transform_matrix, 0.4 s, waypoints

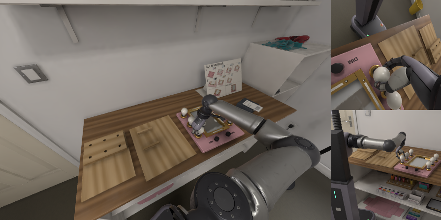R 283 -462 91, 2 -48 -88, 9 88 -47, 39, tips 13 14 104, 20 65 105, 5 65 105, -8 34 51. Base. Head -40 43. Camera 113 -56 610, 56 -47 -68, -64 -76 0
matrix: -0.996 0.088 0.018 0.283 0.068 0.877 -0.476 -0.462 -0.058 -0.472 -0.879 0.091; gripper: 0.039; thumb: 0.013 0.014 0.104; index: 0.020 0.065 0.105; middle: 0.005 0.065 0.105; ring: -0.008 0.034 0.051
base: 0.000 0.000 0.000
head: -0.700 0.749

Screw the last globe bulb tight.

matrix: -0.420 0.810 -0.409 0.285 0.906 0.345 -0.245 -0.462 -0.058 -0.473 -0.879 0.091; gripper: 0.024; thumb: 0.014 0.031 0.101; index: 0.019 0.057 0.104; middle: 0.005 0.055 0.103; ring: -0.008 0.035 0.048
